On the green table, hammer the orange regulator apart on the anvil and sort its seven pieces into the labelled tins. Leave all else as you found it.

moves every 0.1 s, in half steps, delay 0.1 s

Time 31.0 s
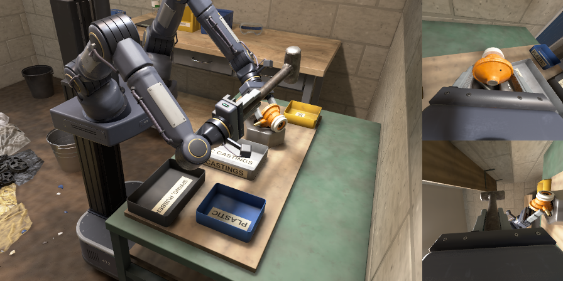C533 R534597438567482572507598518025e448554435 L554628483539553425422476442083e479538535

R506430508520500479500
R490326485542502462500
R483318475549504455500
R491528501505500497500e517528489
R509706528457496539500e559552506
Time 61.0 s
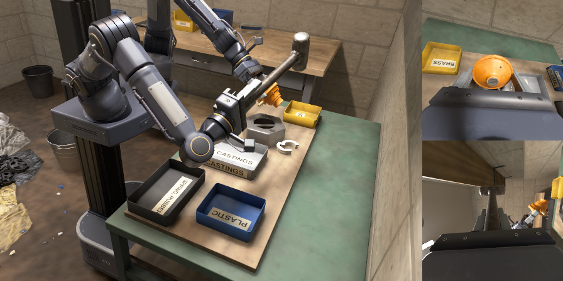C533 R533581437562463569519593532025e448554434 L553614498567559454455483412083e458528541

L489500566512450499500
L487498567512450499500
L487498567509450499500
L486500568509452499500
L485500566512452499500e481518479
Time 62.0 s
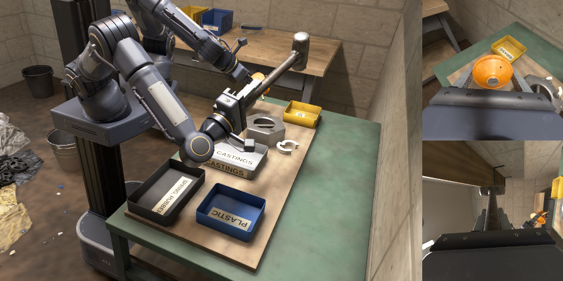C533 R533581437562463569519593532025e448554435 L547621528575560529536501407083e440539527

L495588511504484499500
L496574505503488501500
L498552504
L498536504500498500519
L498518504
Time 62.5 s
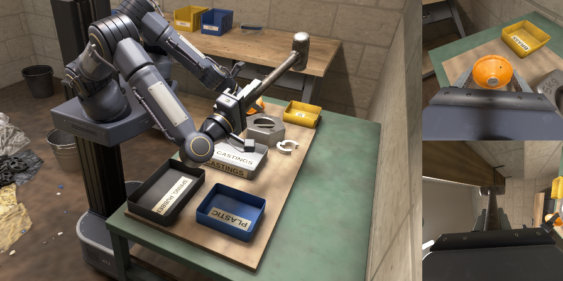C533 R533581437562463569519593532025e448554435 L546640530570559539546503411083e444555513

hold
hold
hold
hold
hold
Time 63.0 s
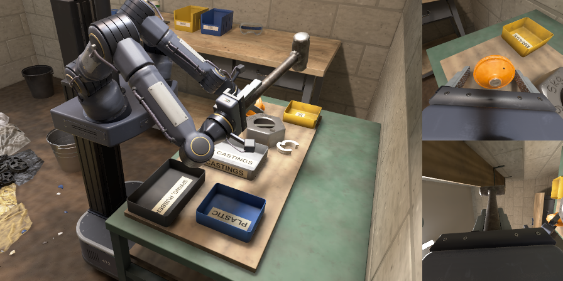C533 R533581437562463569519593532025e448554435 L546642530571559539546503411102e444558511

hold
L476478490
L457460479498502501500
L458450480496516505500
L478456496493532512500
L498466508491544518500
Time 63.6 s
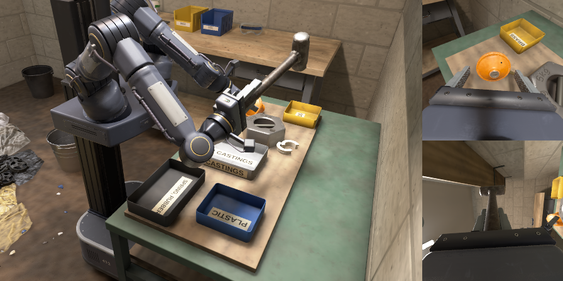C533 R533581437562463569520593532025e448554435 L540636526571561535542503409102e438551516

L510474515489552520500
L516476520489556522500
L515476522489556522496
L512480521489552522500
L509486520489552520500
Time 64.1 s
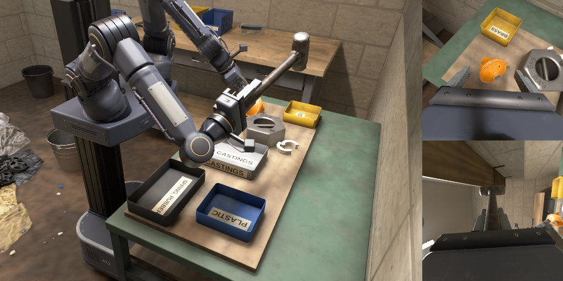C533 R533581437562463569520593532025e448554434 L542629529566575498498498400102e451527541

L508488516491542516500
L506492513492530510500
L503494508494524509500
L501496509494522509500e556510600
L503496512496520508500
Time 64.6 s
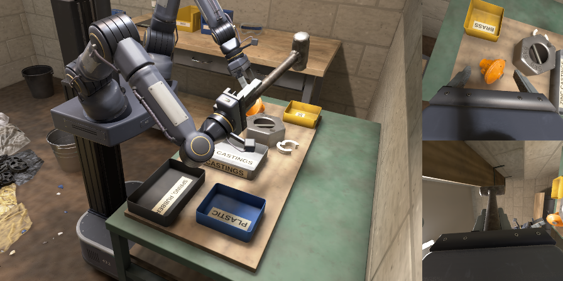C533 R533581437562463569520593532025e448554434 L544627532551581472466489407098e473519579

L501500512497522509500
L500502510497522509500
L502500511494522509500
L501502509494524509500e529524550
L501502512494524509500e526522542
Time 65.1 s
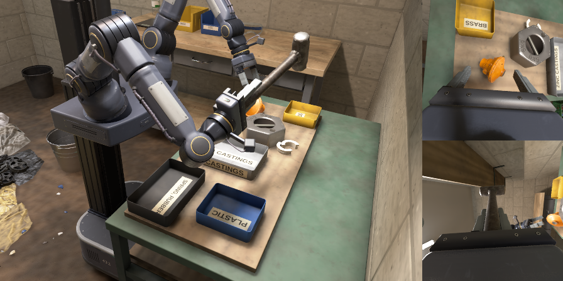C533 R533581437562463569519593532025e448554434 L545627535538584461450483415098e483524599

L502504513493532512500e531528542
L504504519492542517500
L505502521491548518500
L504500519491542516500
L500500514492530510500
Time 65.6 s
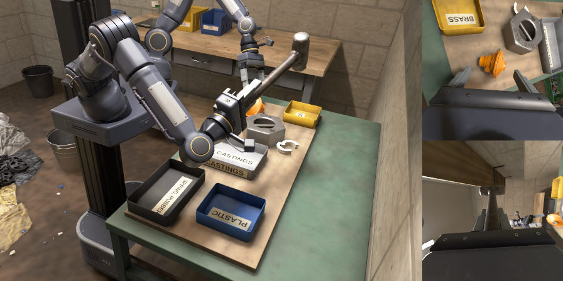C533 R533581437562463569519593532025e448554434 L547628538513584448430470435098e491531611

L498500508496516505500
L498500504
hold
L499500503500500500500
hold
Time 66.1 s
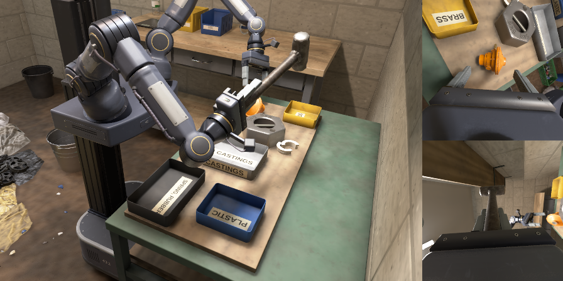C533 R533581437562463569519593532025e447554434 L547628540501583444423465447098e495535614

L498498501
L497512492
L499536474499498498500
L499554462
L499552462499498498500
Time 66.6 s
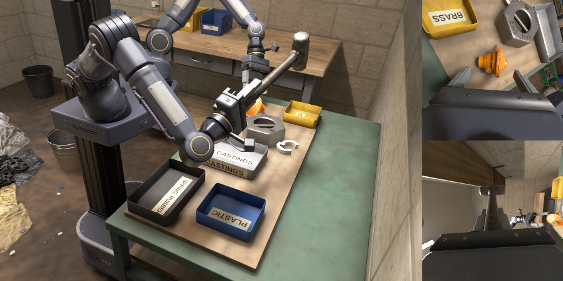C533 R533581437562463569519593532025e448554435 L548633537502582443423465446098e498537613

L499544467
L500538471
L500530478
hold
hold
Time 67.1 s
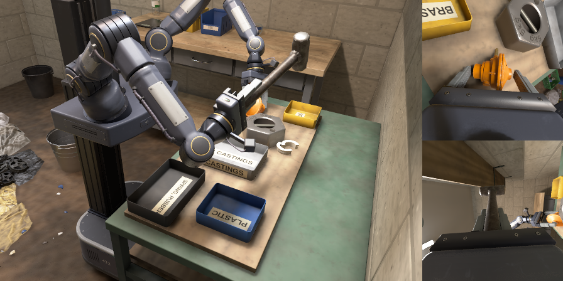C533 R534581437562463569519593532025e448554435 L548643529503582443423465446098e507543608

L497498502
L497498502502500499460
L498498501502500499460
L498498501500500500460
L498498501498500501460
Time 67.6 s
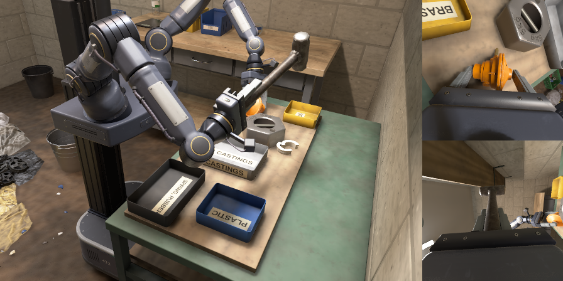C533 R533581437562463569519593532025e447554434 L548643529503583444423466446085e507543608

L498498501500500500460
L498500501500500500460
L497500502500500500460
hold
hold
hold
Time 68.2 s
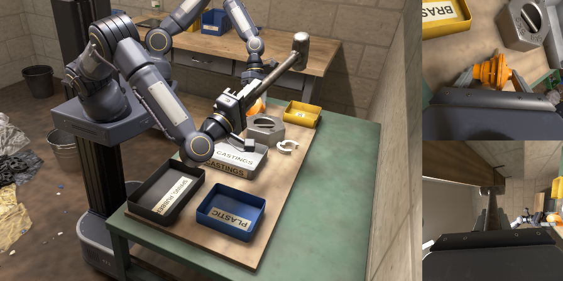C533 R533581437562463569519593532025e448554434 L548643529503582443423466446083e507543608

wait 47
R483500528507498488500 L498464501
R471510556505496487500 L497428499499500498500
R456518581503492486500 L493404493496498491500
R452518586502492484500 L484414484495496482500
R450524590500492486500 L479444469490496468500
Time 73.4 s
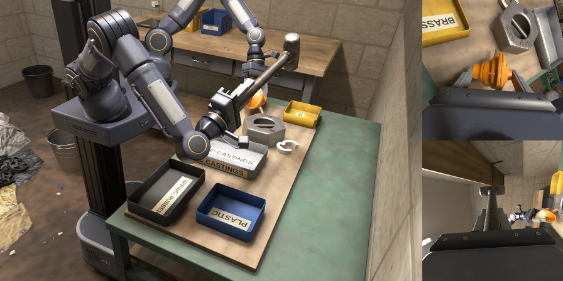C533 R529584446560463571521593531025e446551436 L547632529505582443423467446083e501537609

R453522588501492487500 L474478458488494457500
R460520576504494488500 L470498455485492452500
R469510555505496487500 L468498456485494452500
R481502532e509498506 L469498461486494459500
R491496516e511498505 L474496469489496466500
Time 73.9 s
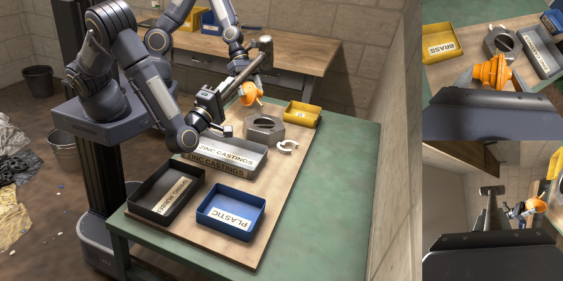C533 R519592465555466576523594526025e445547439 L541626519535569436418489443083e493531606

Re506504498 L486496483494498480500
L494498495499498491500
hold
L497496502499500498500
hold
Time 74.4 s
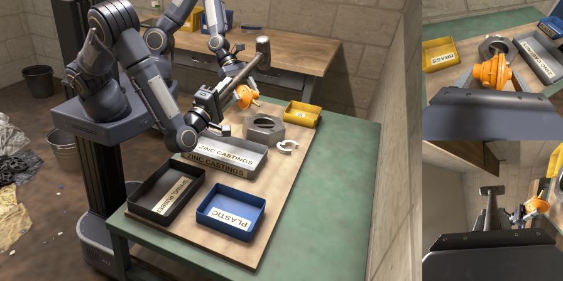C533 R518592467554466577523594526025e447547440 L538626514547559435419500442083e495531601

R497488502510498490500
hold
R497490502510500490500
hold
hold
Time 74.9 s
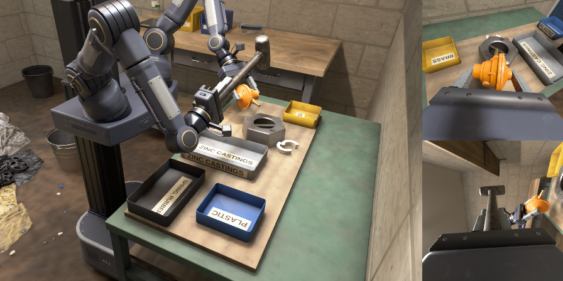C533 R518592467553465577523594526025e447547440 L538626515547559434419500442083e495531601

hold
hold
R498488501
R497486499
hold
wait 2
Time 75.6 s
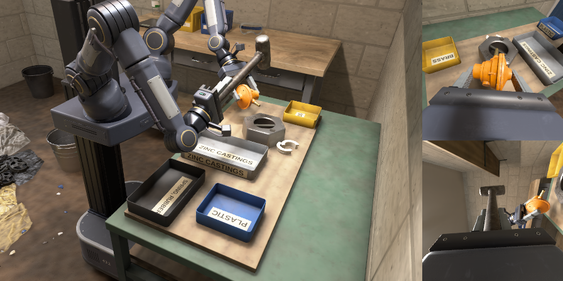C533 R518592466554465577523594526025e446547440 L538626515547559434419500442083e495531601

hold
hold
R497490502
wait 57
L500516500496500498500
L503534501492500496500
L502538503492500496500
L501528502495500496500
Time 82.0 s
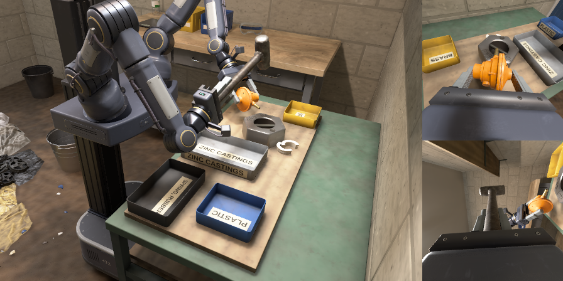C533 R517592466554465577523594526025e446547440 L538629514548557433419500442083e500534601

L498522501
L497520502
L497512502
hold
hold
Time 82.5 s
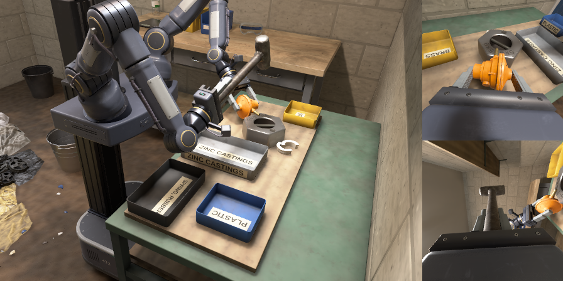C533 R517592466554465577523594526025e446547440 L539636515549554432419500442083e507540601

hold
hold
hold
L497500499
hold
hold
L497498499
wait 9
R483482511514500488500
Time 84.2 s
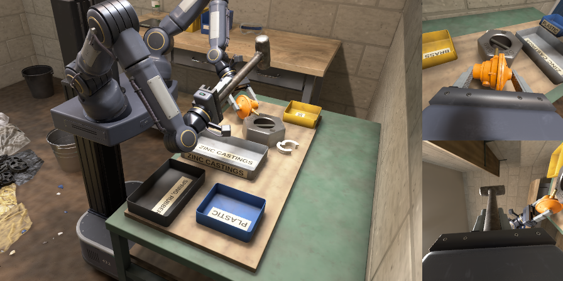C533 R517592466554465577523594526025e446547440 L539636514549554432419500442083e507540600

R475498520509500492500e481496486
R502618518478498517500e516528482
R537740504450498544500e568566490
R534658504470500527500e549542498
R501448512523502480500e487490495
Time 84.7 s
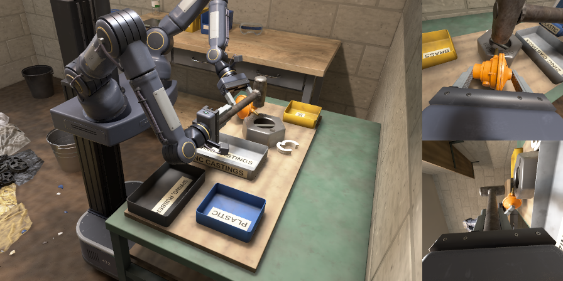C533 R520622468558498582501600502025e451552438 L538636514549554431419500442083e507540600

R465326509547500459500e442452493
R456306499556498450500e440458490
R492506491510496490500 L496498501
R536700492459498535500
R537668501465502534500
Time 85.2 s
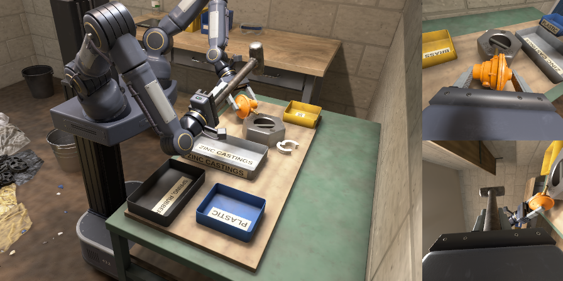C533 R516605469555476580516597518025e446549437 L538636514549554432419500442082e507540600

R501456512515502487500
R465328512545498460500e450444505
R457312500552498452500e450452500
R493500493509498492500
R536700492459498535500
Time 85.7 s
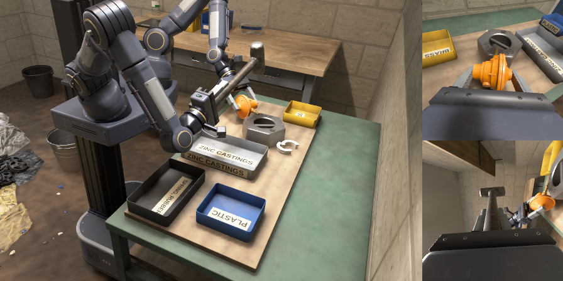C533 R515594469554467577523594525025e445547438 L538636514549554432419500442082e507540600

R536664502466500532500
R499450513517502486500
R463328510546500461500e447442504
R456310499552498452500e448450502
R493500493510498490500e507510493
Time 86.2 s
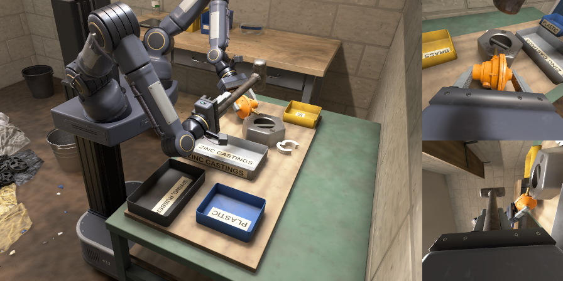C533 R516600470556475579517597519025e447549438 L538636514549554432419500442082e507540600

R536700492459500535500e564556498
R537670501465500534500e550538502
R501462512515500487500e490486500
R465328512543496461500e443450495
R455296502556496447500 L493496504
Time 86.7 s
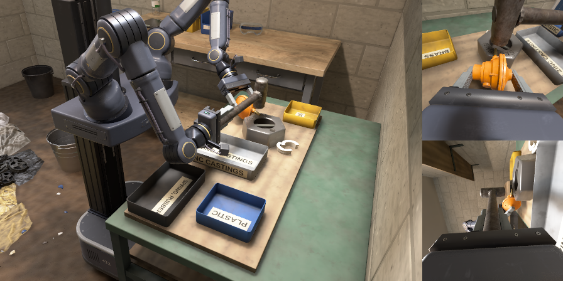C533 R519611469559488580508599509025e451552439 L539636514549554432419500442082e507540600

R467368491543498461500
R486446493
hold
hold
hold
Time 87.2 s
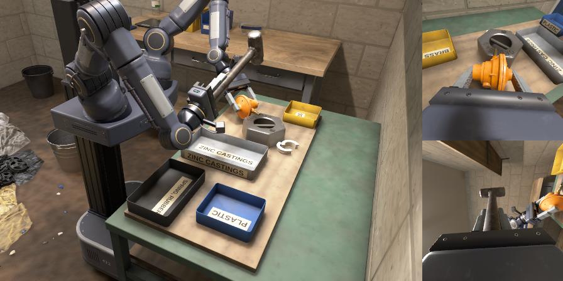C533 R514590468554463576525593527025e442546438 L539636514549555432419500442081e507540600

hold
hold
hold
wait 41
R528640505474504522500
R549754508447506546500e584560503
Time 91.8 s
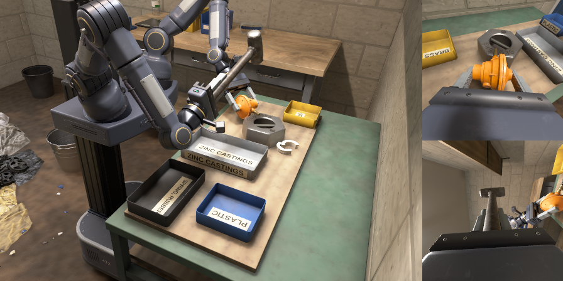C533 R514590469553463576525593528025e442546438 L538636514549555432419500442081e507540600

R537670509466508532500e554532509
R501426512521502478500e482476502
R469320504548498457500e442454493
R464328493552496452500e451468488
R497528492507498496500
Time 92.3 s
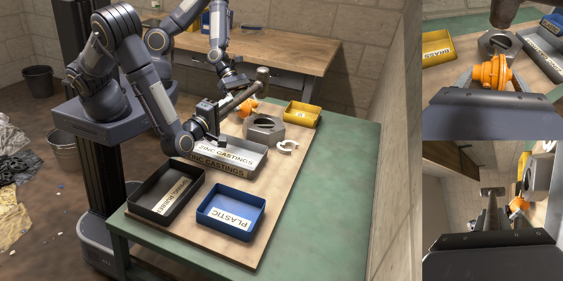C533 R518604470560480578514598514025e446548439 L538636514549554432419500442081e507540600

R532708500458500538500
R527652508468502531500
R498434511518500480500
R468320507546496457500e449446503
R463322496549498455500e454458500
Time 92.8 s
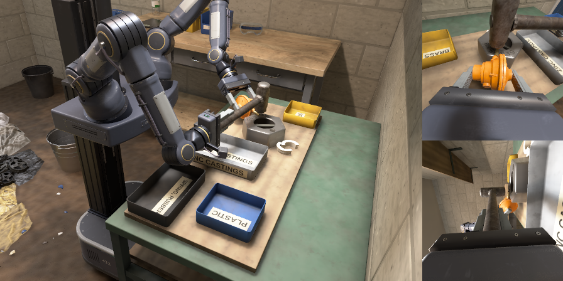C533 R520616470561491579506600506025e449552437 L539636514548555432419500442081e507540601

R496528493503500498500
R532708500457500536500
R529652507469500529500
R498432511521500481500
R467318508547496459500e447444504
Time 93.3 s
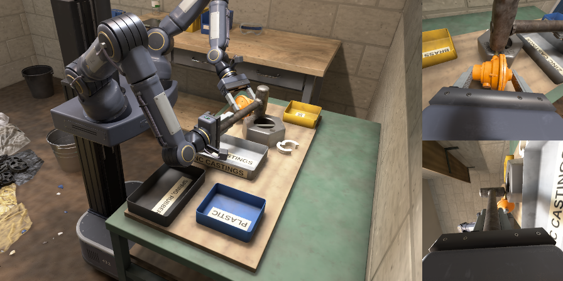C533 R521622469561495579505600503025e452555437 L539636514549555432419500442082e507540600

R463320496549498455500e455458502
R497526495504498495500e513512494
R530708499457500536500e565554497
R529650507470500530500e544528504
R500430510523500480500e483478500
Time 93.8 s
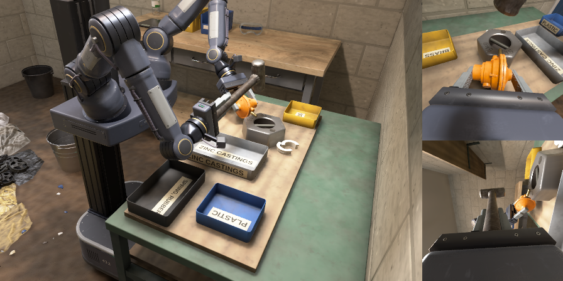C533 R519617469560491579507600506025e450553438 L538636514549555432419500442081e507541600

R467318508547494456500e445456494
R463326496551496451500e451470488
R497528492505500497500e510518486
R532708500458500538500
R527648508470500530500
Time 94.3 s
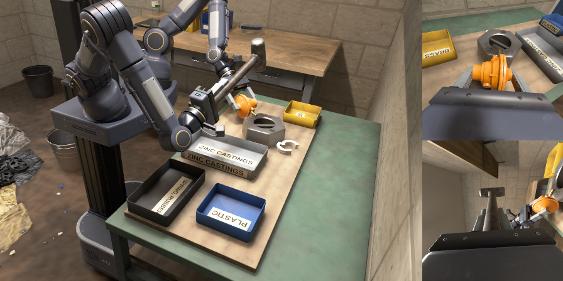C533 R516599469557470576522595521025e445549437 L538635514549554432419500442081e507540600

R498440511518498480500
R467318508546496457500
R463326496549498455500e456462499
R496526493505500497500e515514494
R532704500459500535500
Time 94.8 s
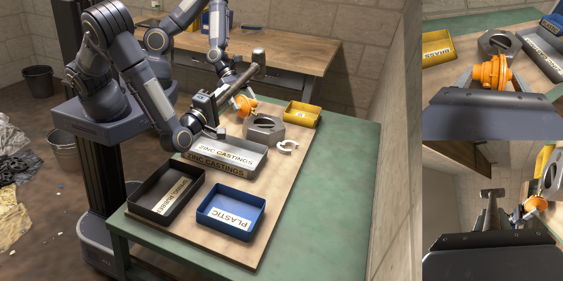C533 R516596470557469576521595522025e443547438 L538636514549554432419500442081e507540600

R530654509470500530500
R500434510521500481500
R469318504550500456500
R464330493550498456500e454464497
R497526492503500498500
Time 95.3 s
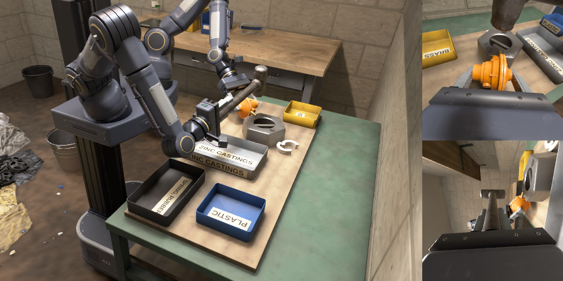C533 R518604470559479578515598514025e445549437 L538636514549554432419500442081e507540600

R530706501457500536500
R527654508469500529500
R498438511519500482500
R467320505548498457500e451448502
R463328496550498456500e457460500
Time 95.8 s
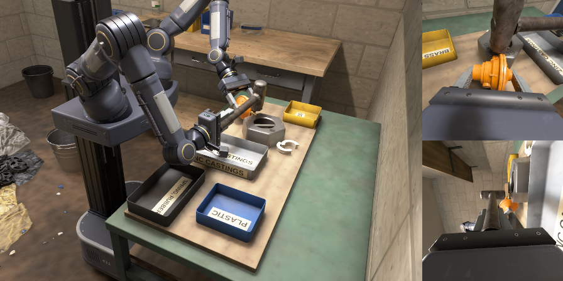C533 R520616470561491579507600506025e449552437 L539636514548555432419500442081e507540600

R498530494503498498500e514514493
R533708499458498538500e564554495
R529652507470500530500e544530501
R498440511521500481500e486482500
R467320505550498456500e446454495
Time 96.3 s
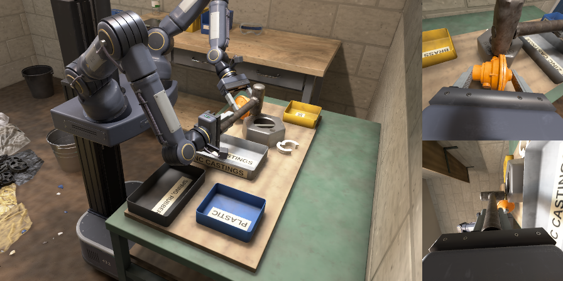C533 R521621469561496579503600502025e452553438 L539636514549555432419500442082e507540600

R461300495559498448500e443460491
R473380489542498466500e466482489
R488450493520498484500e483488497
Re494496499
hold
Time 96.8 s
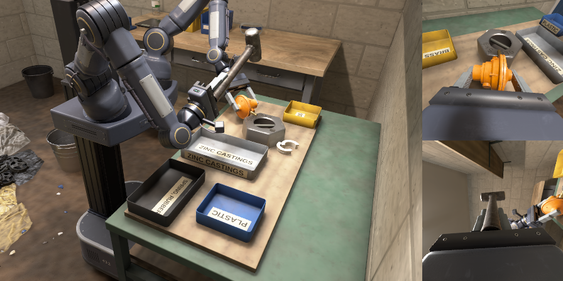C533 R515590468556462574526592528025e441546438 L538636514549555432419500442081e507541600

hold
hold
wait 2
R497488502
hold
hold
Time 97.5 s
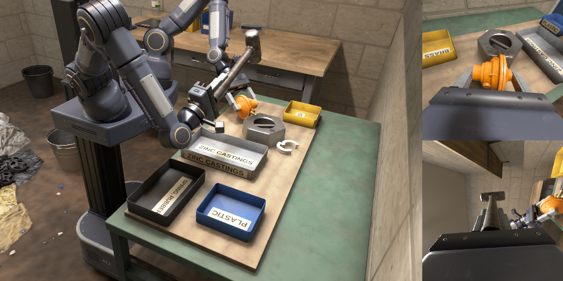C533 R515590468556463574526593527025e442546438 L538636514549555432419500442081e507540600

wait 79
R492466488512502492500 L499496498
R485442474513506494500 L502494496
R478420464514510495500 L503492493
R477416462514508495500 L501488494
R479420466513506494500 L498462501
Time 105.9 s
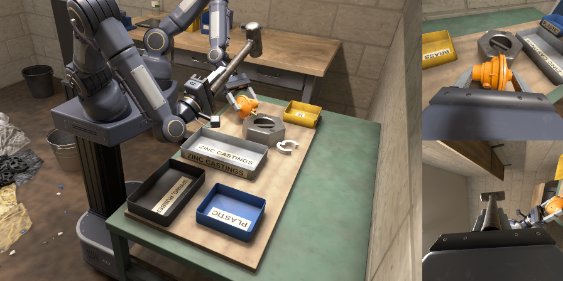C533 R512582464559463571525593527025e435540440 L539635513549555432419500442081e507540600

R483440475512504492500 L495434503
R490462485 L499426484498500497500
R496476493 L506436455494500495500
R500488500512500492500 L515466427493498493500
L521490413492498491500
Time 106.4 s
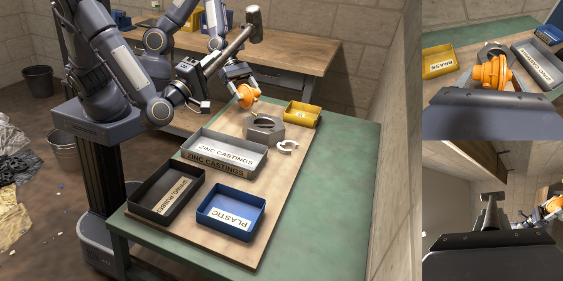C533 R509571458563463569525593528025e426534443 L539622509549553431419500442081e497532600

L517506428494498492500
L510512457496500493500
R493488504508500490500 L503518483498500497500
L499524496
L498516501
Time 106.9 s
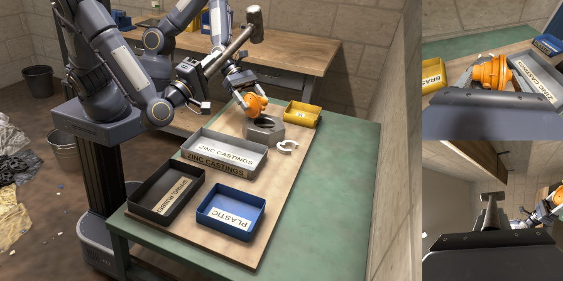C533 R509571458563463568525593528025e426534443 L543624494553547429419502441081e505537587

R499490503
L498502504
hold
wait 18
R501514504505500497500
R511640519474500522500
